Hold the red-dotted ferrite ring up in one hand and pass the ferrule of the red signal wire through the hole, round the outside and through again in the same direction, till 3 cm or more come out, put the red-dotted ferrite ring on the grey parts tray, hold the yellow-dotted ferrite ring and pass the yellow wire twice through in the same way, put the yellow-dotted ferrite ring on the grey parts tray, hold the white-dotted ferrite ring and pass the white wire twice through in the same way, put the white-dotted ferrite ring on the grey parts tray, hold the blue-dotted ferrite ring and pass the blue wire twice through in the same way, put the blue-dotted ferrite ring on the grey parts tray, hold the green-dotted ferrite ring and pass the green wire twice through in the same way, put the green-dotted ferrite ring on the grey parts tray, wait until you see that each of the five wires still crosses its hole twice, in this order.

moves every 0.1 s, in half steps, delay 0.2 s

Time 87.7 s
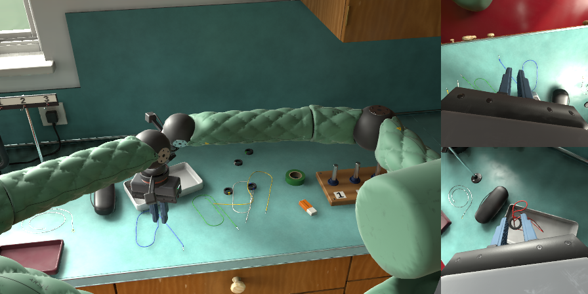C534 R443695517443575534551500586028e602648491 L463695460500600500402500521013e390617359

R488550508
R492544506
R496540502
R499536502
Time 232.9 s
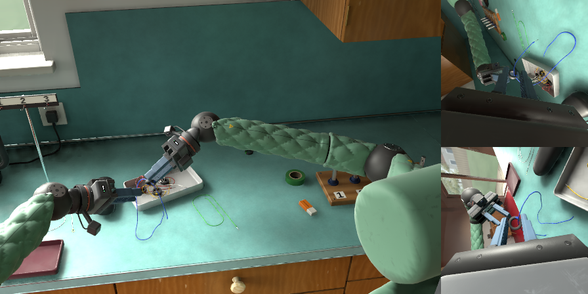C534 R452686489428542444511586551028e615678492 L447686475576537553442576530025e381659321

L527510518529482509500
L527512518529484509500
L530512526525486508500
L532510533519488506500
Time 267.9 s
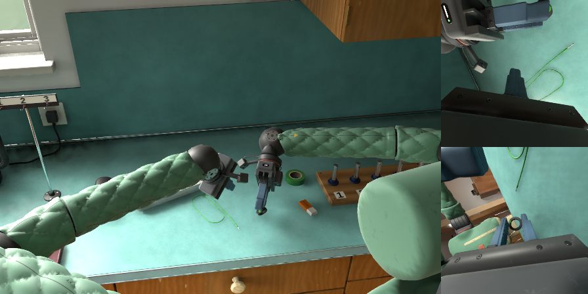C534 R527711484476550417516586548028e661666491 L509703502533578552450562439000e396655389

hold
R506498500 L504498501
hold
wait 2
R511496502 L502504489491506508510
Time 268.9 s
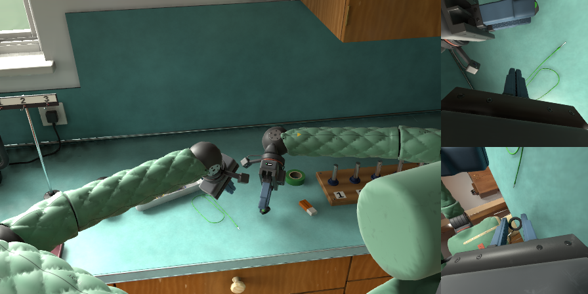C534 R530711485476551417516586548028e663666491 L509705500530584544442553438006e398653391

L501522472474522525504
L502520473475520523500
R501498498 L501520472476520525503
L499518473476522525500
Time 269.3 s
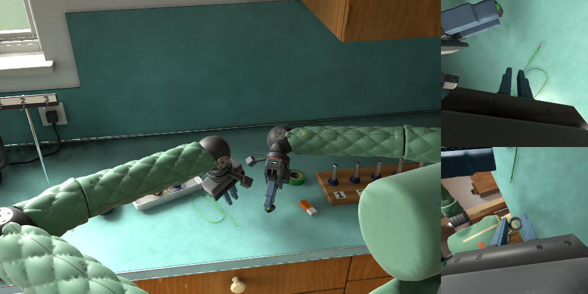C534 R533711487476550417516586548028e666665490 L509710495520595525426532441013e402648398

L499518473476522525500
L501524477476518522500
L501528480482514518500e532498543
L502532486488508511500e524504531
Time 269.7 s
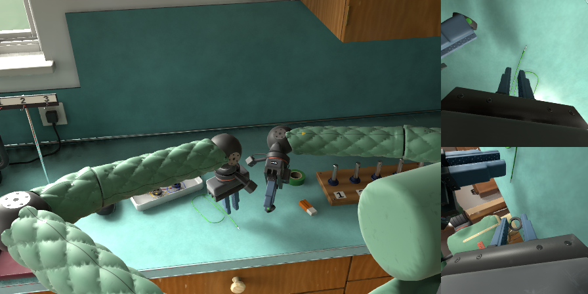C534 R533711487476550417516586548028e666665490 L509715490507600507414509449016e407645405

L501528493496504505503
L500520497
hold
hold
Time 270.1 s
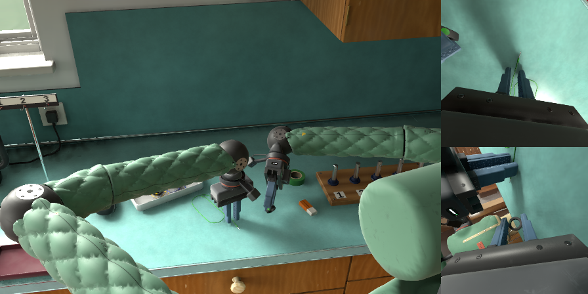C534 R533711487476550417516586548028e666666490 L509722487500600499411500454016e411645410

hold
L501498498500500500481
hold
hold
hold
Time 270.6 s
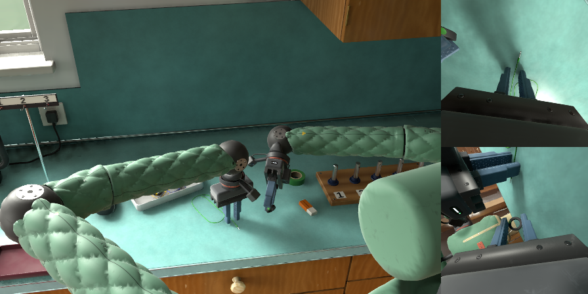C534 R533711487476550417516586548028e666665490 L509722488500600500411500454011e411645410

hold
hold
L506498500500492500500
L516496503500482500500
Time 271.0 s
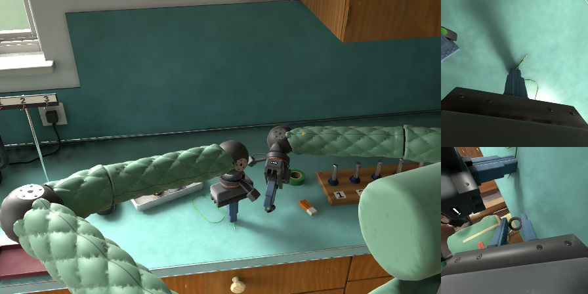C534 R533711487476550417516586548028e666665490 L509722488500600499411500454000e411645410

L526494507500474500500
L530494508500472500500
L525494505502476501513
L513496500
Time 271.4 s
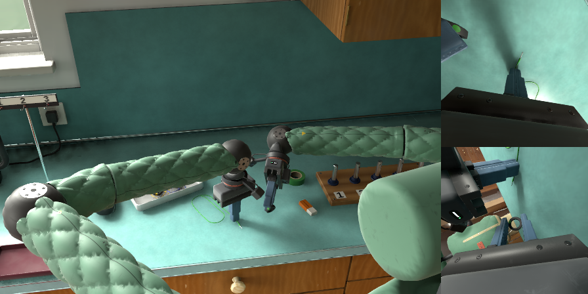C534 R533711487476550417516586548028e666665490 L511721489500600499417500445000e413645412

hold
hold
L498492499
L499482502
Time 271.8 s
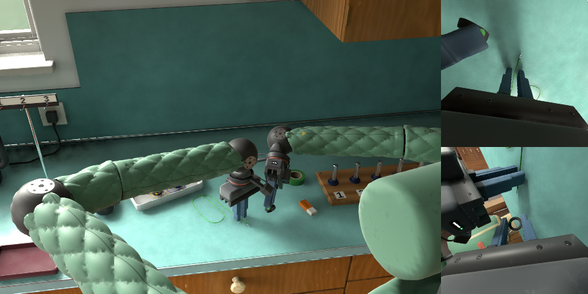C534 R533711487476550417516586548028e666665490 L514721489500600500423500436013e415645415

L496468505
L493456508e503486503
L492448509e503482503
L492444509e505482504
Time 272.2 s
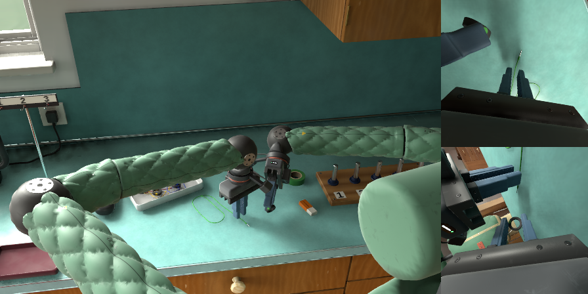C534 R533711487476550417516586548028e666665490 L514718490500600500423500436013e414644414

L493450508e505486504
L493462505e505492504
L496474502e506496505
Le506500505
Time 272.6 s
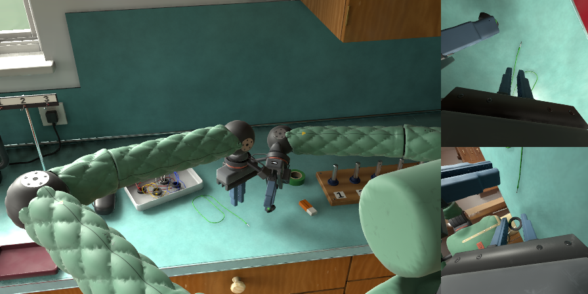C534 R533711487476550417516586548028e666665490 L512708492500600500423500436013e414639414

hold
hold
L501496498
hold
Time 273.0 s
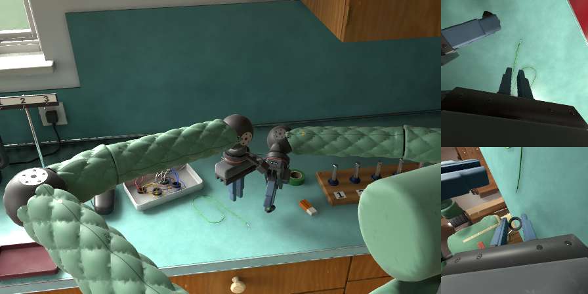C534 R533711487476550417516586548028e666666490 L512705493500600500423500436013e414637413

hold
R500498497 L500498497
hold
R500498497
R500498497
hold
L498500499
L495510503500498500500
L491524508500494500500
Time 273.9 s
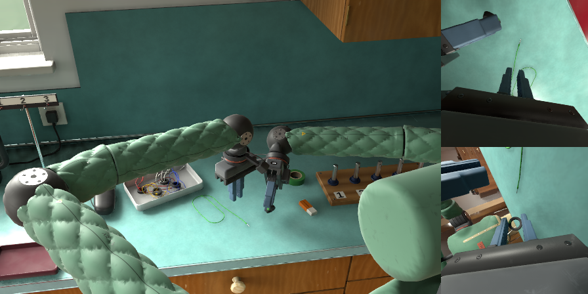C534 R533711486476550417516586548028e665666490 L512705493500600500423500436013e414637413

L485542511498490499500
L481552516500488500500
L484550513501490498500
L492540506501494498500
